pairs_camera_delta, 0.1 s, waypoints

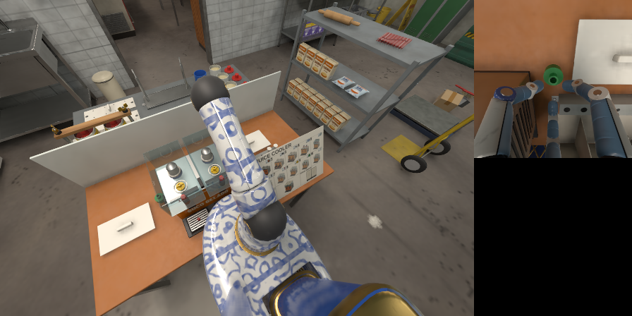R -48 -36 953, 0 55 84, 100 0 0, 36, tips 0 -26 147, 22 13 147, -23 13 147. Base. Camera 879, 0 -55 -84

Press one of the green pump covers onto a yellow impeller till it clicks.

position x=+0 y=+0 z=+1 rotation rx=+0.4 ry=+0.0 rz=-0.5 index index_x=+0 index_y=+1 index_z=+0 middle middle_x=+0 middle_y=+0 middle_z=+0 | base forward=+0 left=+1 turn_left=+0.0
